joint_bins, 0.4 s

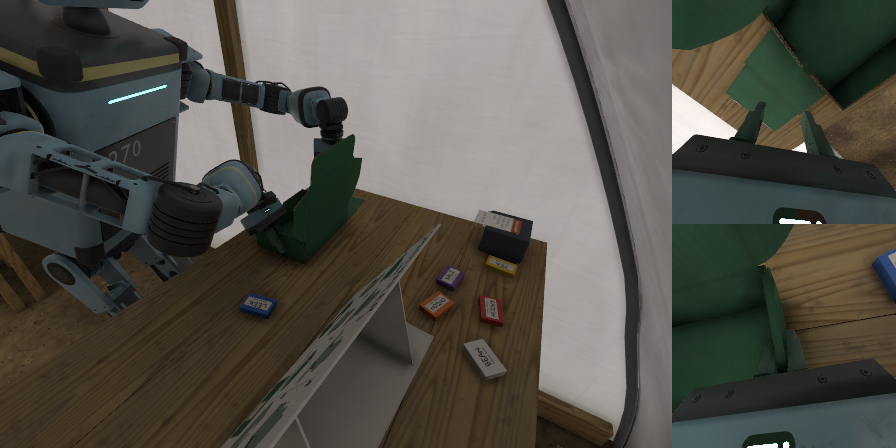R joints 89 2 -107 102 37 -100 125, 414 20 31, 55 -20 -81, -33 -94 1, 9. L joints 80 51 -64 100 73 -96 -34, 492 307 111, 0 0 -100, -98 -22 0, 51. Torso joints 462. Base. Camera 654 -601 544, -13 82 -56, 99 17 1

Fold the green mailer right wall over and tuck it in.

133 163 121 162 121 132 131 0 125 128 133 121 125 128 179 117 128 128 128 128
